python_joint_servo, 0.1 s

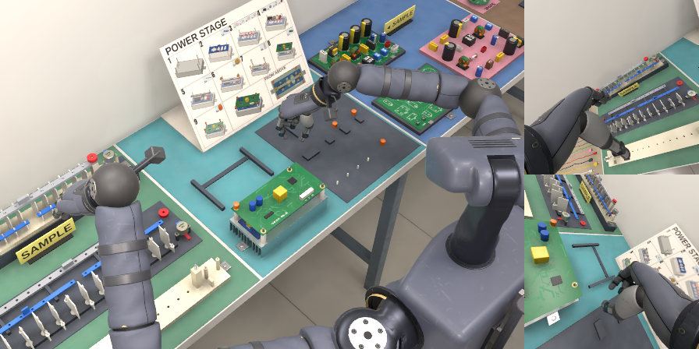R joints 84 43 -80 89 81 -59 7, 625 -149 133, 0 0 -100, 77 64 0, 13, tips 15 27 124, 15 67 125, 6 44 74, -10 40 66, -22 39 59. L joints 98 66 -59 93 74 -98 30, 540 420 353, 0 0 -100, -99 -17 0, 96, tips 15 12 123, 21 -106 124, 4 -106 125, -13 -107 122, -28 -104 102. Torso joints 626. Base. Camera -208 688 1333, 49 -44 -75, -65 -76 1
right.servo_j([1.461, 0.745, -1.395, 1.555, 1.415, -1.028, 0.120])
right.gripper.move(0.013)
right.move_thumb(0.015, 0.027, 0.124)
right.move_index(0.015, 0.067, 0.125)
right.move_middle(0.006, 0.044, 0.074)
right.move_ring(-0.010, 0.040, 0.066)
right.move_little(-0.022, 0.039, 0.059)
left.servo_j([1.710, 1.160, -1.024, 1.627, 1.288, -1.702, 0.528])
left.gripper.move(0.096)
left.move_thumb(0.015, 0.012, 0.123)
left.move_index(0.021, -0.106, 0.124)
left.move_middle(0.004, -0.106, 0.125)
left.move_ring(-0.013, -0.107, 0.122)
left.move_little(-0.028, -0.104, 0.102)
torso.move(0.626)
base.move(0.000, 0.000, 0.000)

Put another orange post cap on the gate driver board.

right.servo_j([1.465, 0.789, -1.402, 1.575, 1.324, -1.039, 0.286])
right.gripper.move(0.012)
right.move_index(0.014, 0.067, 0.125)
right.move_middle(0.006, 0.043, 0.074)
right.move_little(-0.021, 0.039, 0.059)
